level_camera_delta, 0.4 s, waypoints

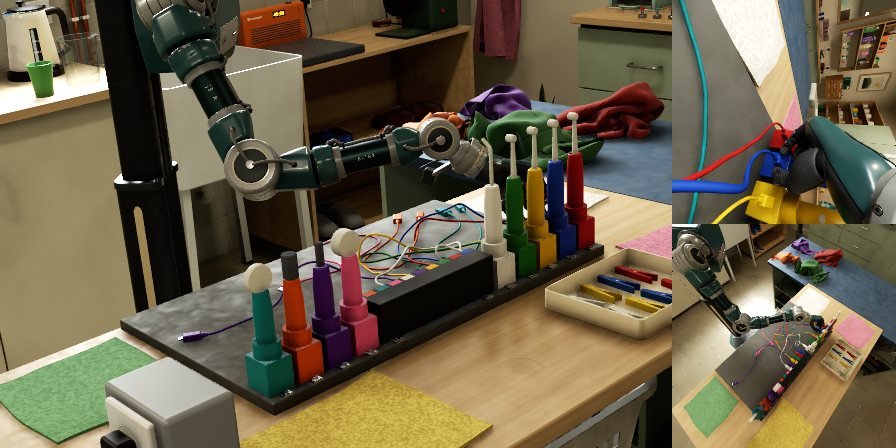R 289 648 1715, 38 75 -54, 84 -2 55, 9, tips 14 29 124, 15 64 125, 7 43 72, -10 39 65, -21 39 59. Base. Camera 710, -3 34 94, 100 8 0

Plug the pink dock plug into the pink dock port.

R474472505500501500501t500500500i500500500m499500502r500500500l501500499 B500500500
